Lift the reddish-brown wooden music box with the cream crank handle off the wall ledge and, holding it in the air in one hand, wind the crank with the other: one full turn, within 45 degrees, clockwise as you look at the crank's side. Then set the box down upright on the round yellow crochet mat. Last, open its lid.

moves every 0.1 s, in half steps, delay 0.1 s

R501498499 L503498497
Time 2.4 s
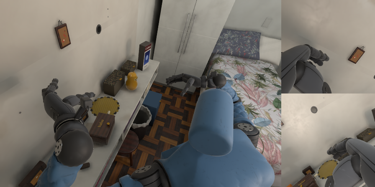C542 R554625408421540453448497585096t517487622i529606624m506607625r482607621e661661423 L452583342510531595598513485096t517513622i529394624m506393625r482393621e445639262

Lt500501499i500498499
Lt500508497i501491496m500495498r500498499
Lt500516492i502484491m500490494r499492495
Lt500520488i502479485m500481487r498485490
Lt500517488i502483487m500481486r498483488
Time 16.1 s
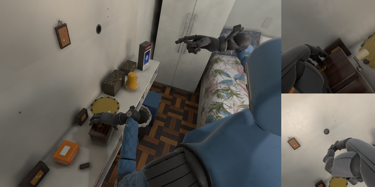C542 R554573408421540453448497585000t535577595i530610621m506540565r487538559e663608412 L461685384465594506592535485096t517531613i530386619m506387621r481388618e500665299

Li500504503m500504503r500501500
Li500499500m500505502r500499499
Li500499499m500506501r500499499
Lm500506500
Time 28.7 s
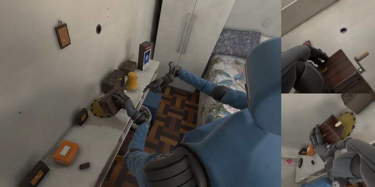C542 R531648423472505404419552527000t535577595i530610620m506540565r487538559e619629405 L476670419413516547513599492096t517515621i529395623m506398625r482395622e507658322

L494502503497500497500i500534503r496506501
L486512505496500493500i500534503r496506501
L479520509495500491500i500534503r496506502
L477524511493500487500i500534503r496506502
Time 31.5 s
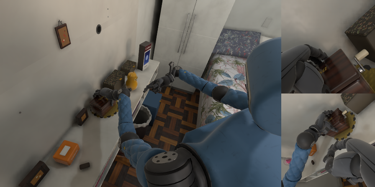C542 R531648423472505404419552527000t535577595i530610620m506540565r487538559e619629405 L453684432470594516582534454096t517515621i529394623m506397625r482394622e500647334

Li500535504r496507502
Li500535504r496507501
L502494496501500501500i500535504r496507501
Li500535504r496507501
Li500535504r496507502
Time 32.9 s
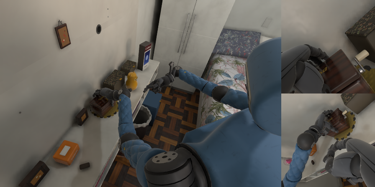C542 R531648423472505404419552527000t535577595i530610620m506540565r487538559e619629405 L453683432469594517581535454096t517520619i529392622m506395626r482392620e500647334

Lt500510494i502485489m500485489r499489493
Li501489493m500487492
Lt500504498i500496498m500494497r500496498
L503494497497500497500t500499500i500502502
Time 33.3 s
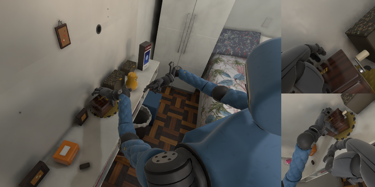C542 R531648423472505404419552527000t535577595i530610620m506540565r487538559e619629405 L453684432469594517582535454096t517529614i531378612m506381616r481382614e500647334

L504488496496500496500t500497501i500504503
L507478493t500498501
L512470489501500501500
L519468479505500509500i500501501e498516480
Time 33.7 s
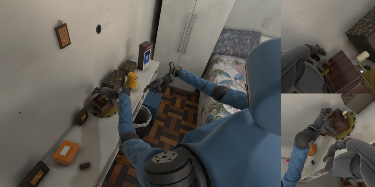C542 R531648423472505404419552527000t535577595i530610620m506540565r487538559e619629405 L454681432471595515582532453096t517528614i531380615m506380617r481380614e500647334

L530472471508500517500e492526466
L541482461514498523500e486532453
L548494455516498529500e487534446
L551500452518500530500e501534443
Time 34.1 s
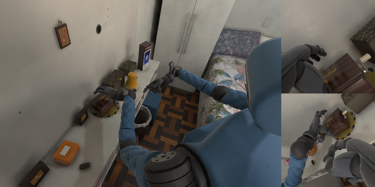C542 R531648423472505404419552527000t535577595i530610620m506540565r487538559e619629405 L459676426461589521578545456096t517527615i530381616m506380617r481380614e499653326

L554504452519500532500e513534447
L551504455518500530500
L543504459515500527500
L533500468512500522500
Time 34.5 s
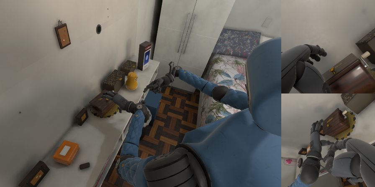C542 R531648423472505404419552527000t535577595i530610620m506540565r487538559e619629405 L470676417442574532565567464096t517527615i530381616m506380617r481380614e500660314

L523500478509500516500
L513498488505500509500
L504500493
hold
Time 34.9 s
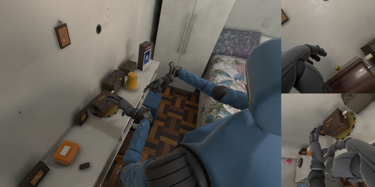C542 R531648423472505404419552527000t535577595i530610620m506540565r487538559e619629405 L475676412433564537556577469096t517527615i530381616m506380617r481380614e502663309

hold
hold
L501496499
hold
L501496501
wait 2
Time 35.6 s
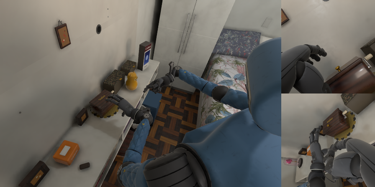C542 R531648423472505404419552527000t535577595i530610620m506540565r487538559e619629405 L475676412433564537556577469096t517527615i530381616m506380617r481380614e502663309

L500498497
hold
Lt500499501i500499500
Lt520486506i501494497m500497500r500499499
Lt552454502i501487492m500487497r499494497
Lt563420484i502483486m500479493r498485492
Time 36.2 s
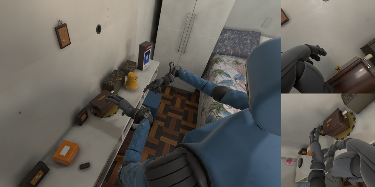C542 R531648423472505404419552527000t535577595i530610620m506540565r487538559e619629405 L475676412433564537556577469096t528520619i531378614m506378617r481380613e502663309

Lt536400462i502486489m500474487r498483490
Lt495412457i501488488r498484488
Lt479447472r499490491
Lt485480490i500498497m500496497r499495495
